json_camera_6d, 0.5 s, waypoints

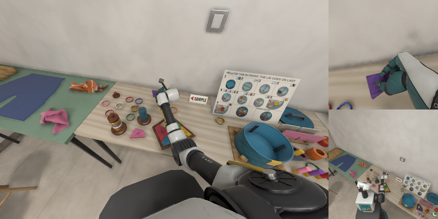R -45 -135 830, -68 13 72, 48 -66 58, 4, tips 15 32 125, 16 59 126, 7 43 70, -10 40 62, -22 40 56. Base. Head -18 47. Camera 621, 1 -65 -76
{"arm": {"position": [-0.045, -0.135, 0.830], "rotation": [-0.549, -0.740, -0.390, 0.480, -0.660, 0.578], "gripper": 0.004, "thumb": [0.015, 0.032, 0.125], "index": [0.016, 0.059, 0.126], "middle": [0.007, 0.043, 0.070], "ring": [-0.010, 0.040, 0.062], "little": [-0.022, 0.040, 0.056]}, "base": [0.000, 0.000, 0.000], "head": [-0.315, 0.812]}

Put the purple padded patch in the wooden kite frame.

{"arm": {"position": [0.005, -0.012, 0.711], "rotation": [-0.577, -0.492, -0.652, -0.079, -0.761, 0.644], "gripper": 0.000, "thumb": [0.016, 0.037, 0.123], "index": [0.017, 0.054, 0.124], "middle": [0.007, 0.043, 0.069], "ring": [-0.010, 0.040, 0.062], "little": [-0.021, 0.040, 0.056]}, "base": [0.000, 0.000, 0.000], "head": [-0.316, 0.812]}
